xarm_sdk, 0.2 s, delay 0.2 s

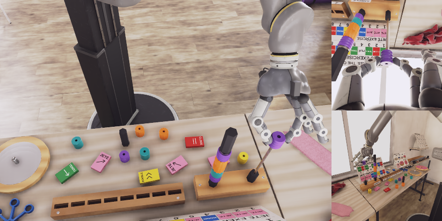R 702 -295 321, 32 -48 -82, 83 55 0, 30, tips 0 -28 175, 30 99 175, 0 25 178, -30 99 175. Base. Camera 609 -735 896, -27 53 -80, 89 46 0
arm.set_servo_cartesian([702.1, -294.7, 320.6, 180.0, 35.0, 123.6])
arm.set_gripper_position(165)
arm.move_thumb(0.0, -28.2, 175.4)
arm.move_index(30.3, 99.1, 175.1)
arm.move_middle(0.0, 24.7, 177.7)
arm.move_ring(-30.3, 99.1, 175.1)
base.move(0.0, 0.0, 0.0)

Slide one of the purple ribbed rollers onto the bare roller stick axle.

arm.set_servo_cartesian([702.3, -295.1, 291.7, 179.9, 35.1, 123.6])
arm.set_gripper_position(85)
arm.move_thumb(0.0, -19.2, 172.9)
arm.move_index(30.3, 99.0, 175.1)
arm.move_middle(0.0, 11.3, 173.5)
arm.move_ring(-30.3, 99.0, 175.2)
base.move(0.2, 0.0, 0.0)
